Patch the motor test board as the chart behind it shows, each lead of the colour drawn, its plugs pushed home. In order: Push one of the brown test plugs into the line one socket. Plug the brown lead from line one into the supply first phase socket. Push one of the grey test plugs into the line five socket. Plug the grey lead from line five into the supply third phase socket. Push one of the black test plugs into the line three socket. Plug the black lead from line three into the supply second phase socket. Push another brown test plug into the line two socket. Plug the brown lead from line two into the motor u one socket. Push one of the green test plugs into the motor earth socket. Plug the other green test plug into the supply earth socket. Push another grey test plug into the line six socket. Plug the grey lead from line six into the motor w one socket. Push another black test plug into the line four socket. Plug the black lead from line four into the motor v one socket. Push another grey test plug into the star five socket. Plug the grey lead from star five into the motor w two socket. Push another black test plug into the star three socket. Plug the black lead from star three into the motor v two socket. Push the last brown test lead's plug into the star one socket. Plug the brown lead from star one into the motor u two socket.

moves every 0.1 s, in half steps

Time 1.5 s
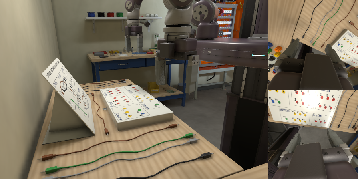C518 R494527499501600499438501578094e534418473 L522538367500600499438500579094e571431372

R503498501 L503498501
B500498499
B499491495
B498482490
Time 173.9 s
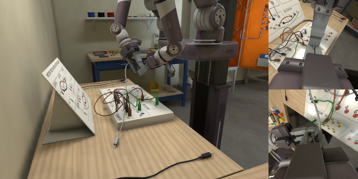C518 R501546467546581463439559554019e498436508 L501549466438558553565499576012e524449428

hold
hold
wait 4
L503498501500500500518
hold
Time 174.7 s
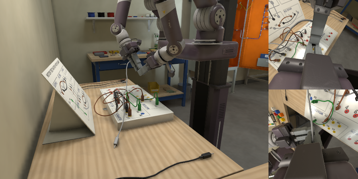C518 R501546467546581463439559554012e498436508 L501549466438558553565499576012e524449428

hold
L501498502
L504494500
L510488494
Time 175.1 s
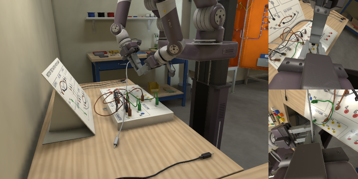C518 R501546467546581463439559554012e498436508 L501549466438558553565499576030e524448428

R499502503502500503500 L516484481496502500500
R492508510505500509500 L520480464488504500500
R479516520512500516500 L516482446477508500500
R463526532523500526500 L505490431460512499500
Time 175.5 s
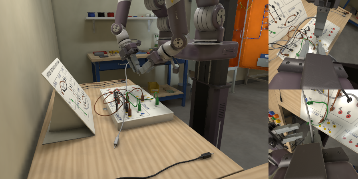C518 R497549470539587468435550557012e498436508 L505545457440564548568509573030e532441423

R448538541532500537500 L491500419447516497500
R436546548538500543500 L479508408438518494500
R436550548537500541500 L471512398433518489500
R443552542529500536500 L467512391432518485500
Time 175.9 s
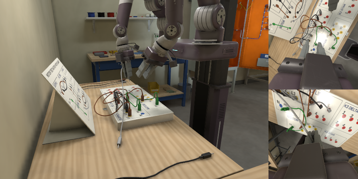C518 R485559479514599492425516565012e499438504 L500547436449583522578534553030e538432428

R454558533521500527500 L464510384436516483500
R467560523513500518500 L466510378438514479500
R481556514507500512500 L465508376443508476540
R490548511 L465506376449504475540
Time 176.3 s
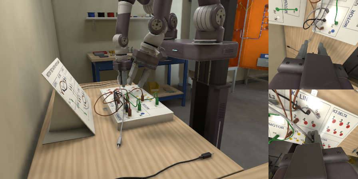C518 R478571483502600501424501565012e495447499 L492550410463592489587538530053e538432431

R497536507502500503500 L465508381462500472540
R500520504 L468510386476498468525
R501508502e498508497 L471520398493496465500e436538445
R500504500e497506499 L477538420511498465500
